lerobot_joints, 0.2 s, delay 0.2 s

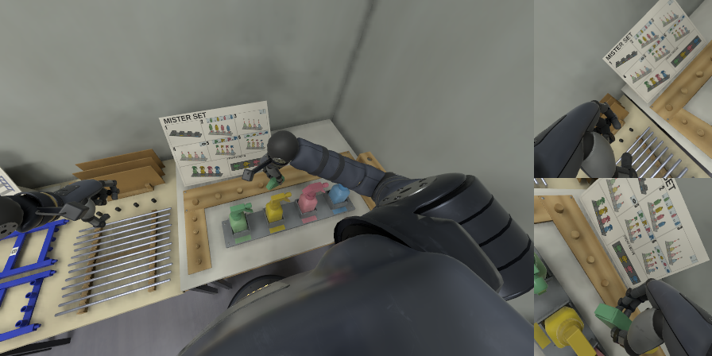R joints 17 43 -30 131 27 -105 37, 398 -249 194, -26 -21 -94, 96 2 -27, 18, tips 15 28 124, 24 62 125, 6 61 125, -10 43 56, -22 42 51. L joints 79 64 -89 120 60 -53 37, 500 199 272, 0 0 -100, -88 48 0, 24, tips 16 -20 106, 17 -74 107, 6 -44 74, -10 -40 66, -21 -39 59. Torso joints 830. Base. Head -31 56. Camera 111 -37 729, 48 -29 -83, -52 -85 0
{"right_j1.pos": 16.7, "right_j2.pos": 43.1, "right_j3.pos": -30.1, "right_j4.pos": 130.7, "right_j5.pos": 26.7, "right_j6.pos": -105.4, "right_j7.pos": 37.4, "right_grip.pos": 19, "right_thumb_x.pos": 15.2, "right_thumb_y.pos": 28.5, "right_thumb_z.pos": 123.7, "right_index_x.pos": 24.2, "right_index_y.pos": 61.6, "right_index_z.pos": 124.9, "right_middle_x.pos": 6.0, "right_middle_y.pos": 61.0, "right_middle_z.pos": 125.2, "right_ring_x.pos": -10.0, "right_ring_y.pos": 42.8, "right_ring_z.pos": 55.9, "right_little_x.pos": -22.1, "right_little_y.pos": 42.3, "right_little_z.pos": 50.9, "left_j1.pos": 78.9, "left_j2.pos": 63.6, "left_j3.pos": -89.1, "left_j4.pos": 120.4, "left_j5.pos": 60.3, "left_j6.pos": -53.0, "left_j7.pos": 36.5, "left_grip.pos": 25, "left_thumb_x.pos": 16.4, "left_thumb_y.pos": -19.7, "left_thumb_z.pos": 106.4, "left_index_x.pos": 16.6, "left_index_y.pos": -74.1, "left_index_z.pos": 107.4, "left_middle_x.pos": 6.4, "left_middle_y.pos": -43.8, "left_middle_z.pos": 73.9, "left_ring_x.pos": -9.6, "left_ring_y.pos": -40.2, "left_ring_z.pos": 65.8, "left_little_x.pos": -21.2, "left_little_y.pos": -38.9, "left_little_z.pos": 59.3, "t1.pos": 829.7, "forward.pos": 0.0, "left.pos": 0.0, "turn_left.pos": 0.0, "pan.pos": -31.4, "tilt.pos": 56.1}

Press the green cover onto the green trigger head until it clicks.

{"right_j1.pos": 39.6, "right_j2.pos": 38.6, "right_j3.pos": -54.4, "right_j4.pos": 129.7, "right_j5.pos": 34.8, "right_j6.pos": -115.3, "right_j7.pos": 64.1, "right_grip.pos": 3, "right_thumb_x.pos": 18.2, "right_thumb_y.pos": 59.0, "right_thumb_z.pos": 111.5, "right_index_x.pos": 21.4, "right_index_y.pos": 46.8, "right_index_z.pos": 119.1, "right_middle_x.pos": 5.1, "right_middle_y.pos": 45.7, "right_middle_z.pos": 117.6, "right_ring_x.pos": -10.2, "right_ring_y.pos": 43.1, "right_ring_z.pos": 55.8, "right_little_x.pos": -21.7, "right_little_y.pos": 42.4, "right_little_z.pos": 50.7, "left_j1.pos": 79.0, "left_j2.pos": 63.6, "left_j3.pos": -89.1, "left_j4.pos": 120.3, "left_j5.pos": 60.4, "left_j6.pos": -52.9, "left_j7.pos": 36.4, "left_grip.pos": 25, "left_thumb_x.pos": 16.3, "left_thumb_y.pos": -19.6, "left_thumb_z.pos": 106.4, "left_index_x.pos": 16.6, "left_index_y.pos": -74.2, "left_index_z.pos": 107.3, "left_middle_x.pos": 6.5, "left_middle_y.pos": -44.0, "left_middle_z.pos": 73.5, "left_ring_x.pos": -9.7, "left_ring_y.pos": -40.2, "left_ring_z.pos": 65.5, "left_little_x.pos": -20.9, "left_little_y.pos": -38.9, "left_little_z.pos": 58.5, "t1.pos": 829.4, "forward.pos": -0.1, "left.pos": 0.0, "turn_left.pos": 0.0, "pan.pos": -31.3, "tilt.pos": 56.1}
